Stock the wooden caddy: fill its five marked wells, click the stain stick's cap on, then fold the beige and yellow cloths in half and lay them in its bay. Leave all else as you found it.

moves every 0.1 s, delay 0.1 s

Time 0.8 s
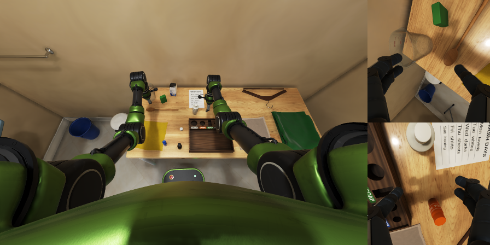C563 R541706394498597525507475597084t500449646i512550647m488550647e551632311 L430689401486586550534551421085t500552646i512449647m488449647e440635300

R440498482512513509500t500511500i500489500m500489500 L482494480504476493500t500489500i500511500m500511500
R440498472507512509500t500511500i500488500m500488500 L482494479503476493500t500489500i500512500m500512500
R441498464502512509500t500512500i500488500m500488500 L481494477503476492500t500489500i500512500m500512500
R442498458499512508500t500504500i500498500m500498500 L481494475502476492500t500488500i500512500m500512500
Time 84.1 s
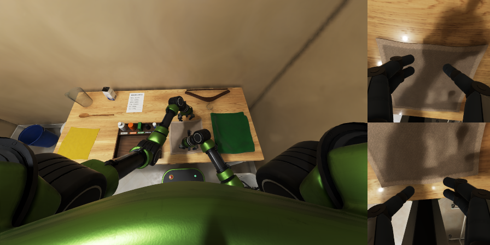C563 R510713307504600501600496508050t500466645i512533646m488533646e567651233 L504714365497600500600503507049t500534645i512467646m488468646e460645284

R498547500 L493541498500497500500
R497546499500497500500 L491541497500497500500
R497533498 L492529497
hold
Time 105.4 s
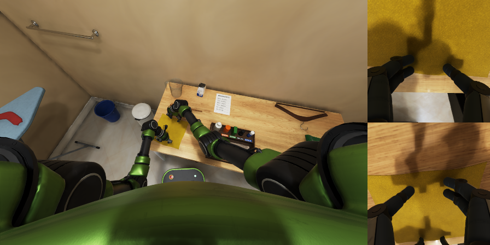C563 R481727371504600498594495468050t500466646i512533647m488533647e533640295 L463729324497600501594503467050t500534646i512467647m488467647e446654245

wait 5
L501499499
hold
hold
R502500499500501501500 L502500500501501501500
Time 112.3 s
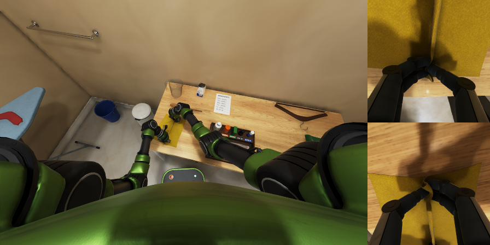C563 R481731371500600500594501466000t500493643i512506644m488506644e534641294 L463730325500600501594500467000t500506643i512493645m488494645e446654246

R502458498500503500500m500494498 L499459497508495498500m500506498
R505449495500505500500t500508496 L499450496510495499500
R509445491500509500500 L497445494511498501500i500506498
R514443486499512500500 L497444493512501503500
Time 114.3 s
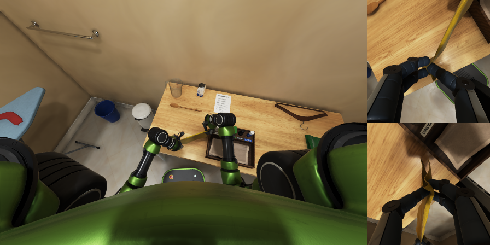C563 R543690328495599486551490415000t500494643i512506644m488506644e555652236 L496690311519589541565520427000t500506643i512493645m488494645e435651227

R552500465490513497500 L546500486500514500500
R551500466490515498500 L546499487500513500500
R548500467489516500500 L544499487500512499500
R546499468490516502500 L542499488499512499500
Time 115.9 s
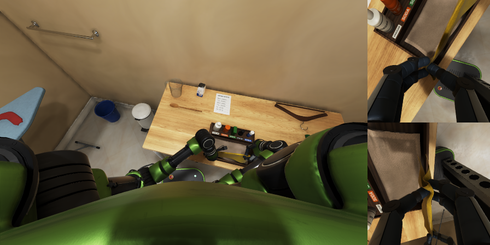C563 R599691288481597482487480403000t500494643i512506644m488506644e532650241 L549691295531591526521520404000t500506643i512493645m488494645e457653253

R521517484507505494500 L523517493500509504500
R516523492506504495500 L518523498500510504500
R512526502 L512527506500510503500
R508528509504502497500 L509527512500510503500
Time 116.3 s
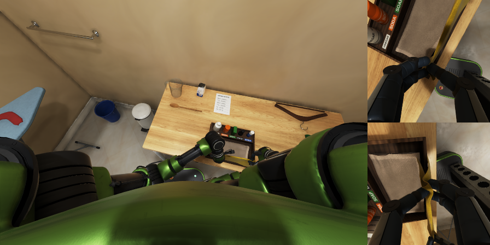C563 R606697283486599491480489403000t500494643i512506644m488506644e529650244 L557697294529593522511520403000t500506643i512493645m488494645e465651257

R506527516504501497500 L506527517500509504500
R505526520505501498500 L505525521500508504500
R505525523505500498500 L505524524500506505500
R505524524505500498500 L506524525501505505500
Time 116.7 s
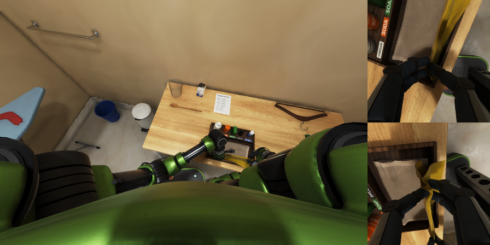C563 R608706289488599496478493403000t500494643i512506644m488506644e531650243 L559706299527594519500520402000t500506643i512493645m488494645e471649262

R505524525504500497500 L506523526501504504500
R505523525503501496500 L505523526501504503500
R505522524502501495500 L505522525
R504521523501500495500 L505522523500502502500
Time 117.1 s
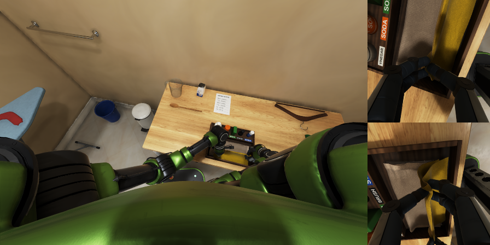C563 R610714297491600500478498402000t500494643i512506644m488506644e534651242 L561714308524595519494520402000t500506643i512493645m488494645e478645268

R504521522501500495500 L504521522
R503520521500500495500 L504519521
R504518520500500495500 L504518519
R503516517500500495500 L503516517
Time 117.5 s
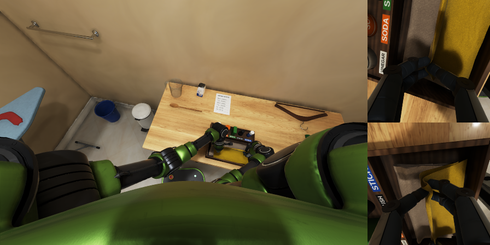C563 R612721304497600500478499402000t500494643i512506644m488506644e538652241 L563721315522596518493520402000t500506643i512493645m488494645e485640275

R502511511 L502511511
R500505506500500498500 L500505506
hold
hold
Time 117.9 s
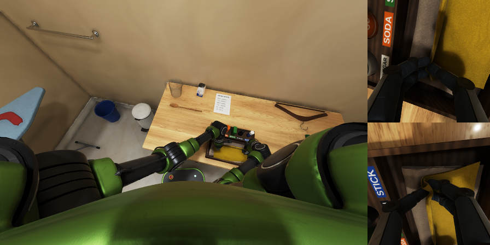C563 R613725308500600500478500402000t500494643i512506644m488506644e540652241 L564725319522596518493520402000t500506643i512493645m488494645e488637277

hold
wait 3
R499499498
hold
hold
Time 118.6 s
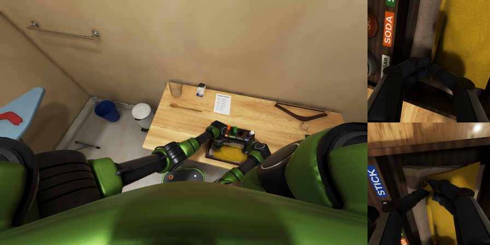C563 R613725308500600500478500402000t500494643i512506644m488506644e540652241 L564724319522596518493520402000t500506643i512493645m488494645e488637278

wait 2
Rt500506497i500495498m500496498 L498500499t500493497i500505498m500505498
Rt500499500i500501500m500502500 Lt500500499i500499500m500499500
Rt500492502i500508502m500508502 Lt500509502i500493501m500492501
Rt500489503i500510502m500511502 L499499499t500512503i500490502m500490502
Rt500489503i500510502m500510502 Lt500511503i500491502m500491502
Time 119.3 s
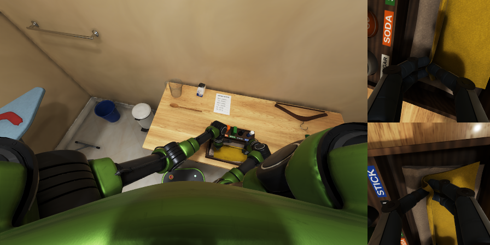C563 R613725308500600500478500402006t500488644i512511646m488511646e540652241 L564725319522596518493520402006t500512644i512489646m488488646e487637278

Rt500494501i500506501m500506501 Lt500506501m500495501
Ri500502500m500502500 Li500498500
hold
R499499501t500499500i500501500m500501500 L500499500t500502500i500498500m500498500
R500499502 L500499502
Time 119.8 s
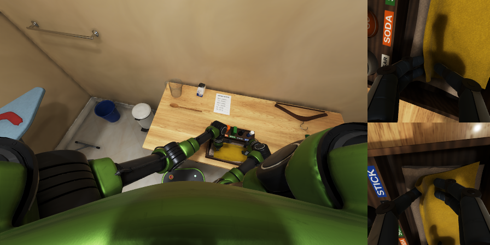C563 R613725308500600500478500402017t500482645i512516646m488517646e540652241 L564725319522596518493520402017t500518645i512484647m488484647e488637278

R500499504t500497500i500503500m500503500 L500498504t500503500i500497500m500497500
R501498505t500498500 L500498505
R501496506t500497500i500504500m500503500 L500496506t500503500i500497500m500497500
R501493506 L501493506
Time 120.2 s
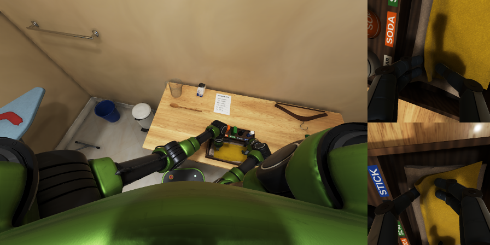C563 R613724310500600500478500402022t500480645i512519646m488519646e541652242 L564724320522596518493520402023t500520646i512481647m488481647e488636279

R501487505i500502500 L500486505
R501479503m500501500 L499479503
R502477497t500502500i500499500m500499500 L496477499t500497499i500502499m500503499
R502481490t500507498i500495499m500495499 L492482493t500493498i500506498m500506498
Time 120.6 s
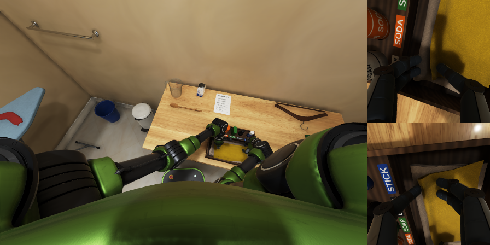C563 R614719311500600500478500402025t500478645i512521646m488521647e542652242 L564719322522596518493520402025t500522645i512479647m488479647e487637278

R502495486t500502500i500499500m500499500 L490496489t500498500i500502500m500502500
R501512487t500506498i500495499m500495499 L492513489t500495498i500504499m500504499
R501524491t500501500i500499500m500499500 L494523491t500500501i500500501m500500501
R500527494t500499501i500500501m500500501 L497525495t500501501i500499501m500499501
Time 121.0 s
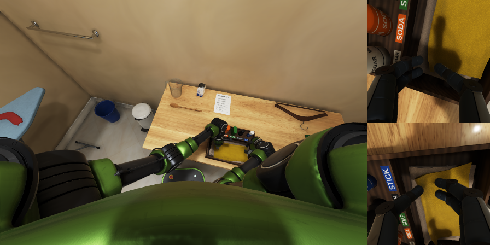C563 R615719308500600500478500402017t500483644i512518646m488517646e540652242 L562719320522596518493520402017t500517644i512483646m488483646e485640276

R500521497i500501501m500501501 L498518497
Li500499500m500499500
R499498498t500497500i500502500m500502500 L498497498t500503500i500498500m500498500
R499483498500500500500t500497500 L498485498
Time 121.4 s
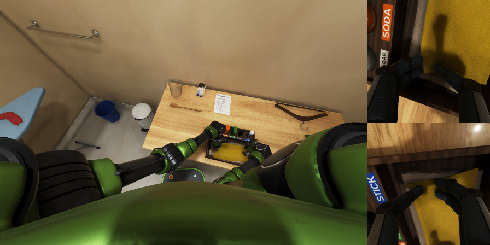C563 R614726307500600500478500402019t500482645i512518647m488518647e540652242 L561725319522596518493520402020t500519645i512482647m488482647e485639276

R500471497t500490500i500508500m500508500 L497473498501500498500t500509500i500492500m500492500
R501462496t500484500i500515500m500515500 L496464498503500496500t500515500i500485500m500485500
R505455491t500482500i500518500m500518500 L490457494505501493500t500517500i500482500m500482500
R510449483 L481451489508501489500
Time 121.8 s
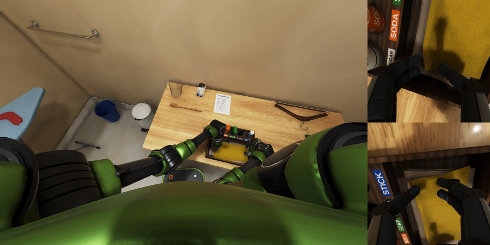C563 R615717306500600500478500402040t500470646i512528647m488527647e539652242 L561717318525595520493522403040t500530646i512472647m488473647e479643272

R515445474 L472447483510501486500
R519444468t500498500i500503500 L465445479511501484500
R521444465 L462445477511500483500i500499500
R522445464 L460447476511500482500
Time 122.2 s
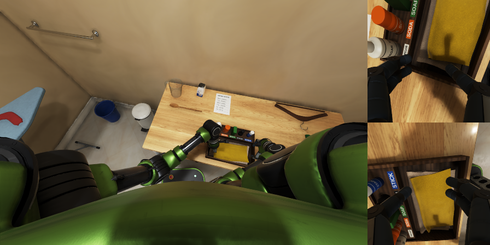C563 R620700299500600500478500402059t500461645i512538647m488537647e539652245 L553700314539587529496533406059t500539645i512462647m488462647e462651259

R521451466 L463452478509499484500
R518459471 L468459481508499486500
R513471479 L477470486505499490500
R507483488 L487483492503500494500
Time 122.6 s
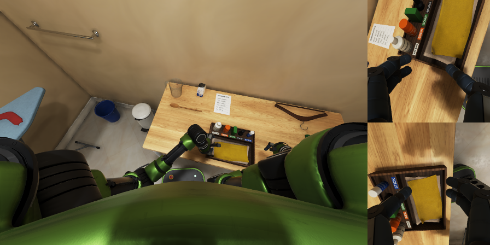C563 R628684288500600500478500402060t500461645i512538647m488538647e544653250 L541684307554575538504543410059t500539645i512462647m488462647e447654247

hold
hold
hold
hold
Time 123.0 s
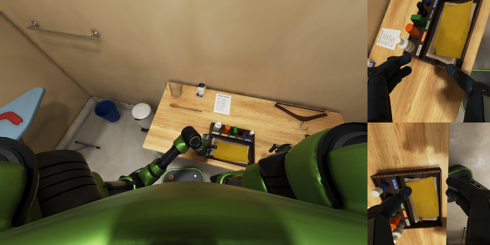C563 R629682287500600500478500402060t500461645i512538647m488538647e545653250 L540682306555574539505544410059t500539645i512462647m488462647e445654246

R499499499
hold
hold
hold
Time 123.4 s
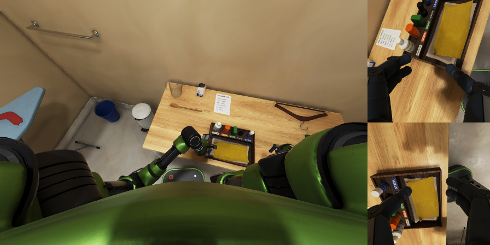C563 R629682287500600499478499402060t500461645i512538647m488538647e545653250 L540682306555574539505544410059t500539645i512462647m488462647e445654246

hold
hold
L499499499
hold
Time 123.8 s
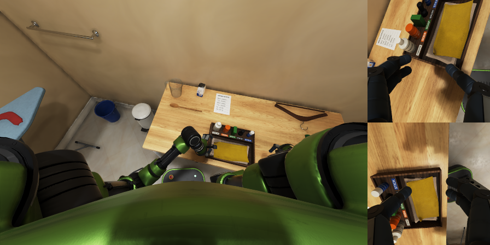C563 R629682287500600499478499402060t500461645i512538647m488538647e545653250 L540682306555574539505544410059t500539645i512462647m488462647e445654246

done
